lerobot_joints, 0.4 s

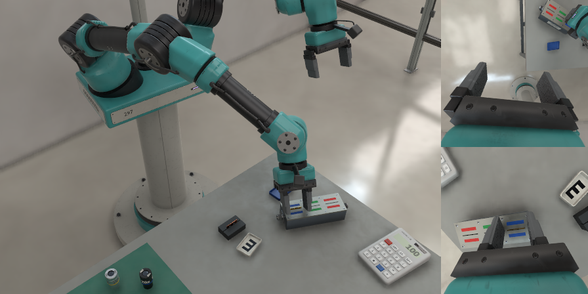R joints -15 69 58 124 -45 70, 810 10 824, 47 -19 -86, -37 -93 0, 44. L joints -9 21 115 -45 31 -146, 625 254 1052, 39 -1 -92, -11 -99 -4, 94. Camera 1357 -553 1704, -64 40 -66, 54 84 -2
{"right_j1.pos": -15.2, "right_j2.pos": 69.1, "right_j3.pos": 57.8, "right_j4.pos": 124.4, "right_j5.pos": -44.6, "right_j6.pos": 70.3, "right_grip.pos": 47, "left_j1.pos": -8.7, "left_j2.pos": 21.1, "left_j3.pos": 114.8, "left_j4.pos": -45.1, "left_j5.pos": 30.8, "left_j6.pos": -145.6, "left_grip.pos": 100}

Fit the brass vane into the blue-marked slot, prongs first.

{"right_j1.pos": -17.1, "right_j2.pos": 64.5, "right_j3.pos": 61.3, "right_j4.pos": 125.6, "right_j5.pos": -46.5, "right_j6.pos": 70.2, "right_grip.pos": 74, "left_j1.pos": -8.7, "left_j2.pos": 21.1, "left_j3.pos": 114.8, "left_j4.pos": -45.1, "left_j5.pos": 30.8, "left_j6.pos": -145.6, "left_grip.pos": 100}
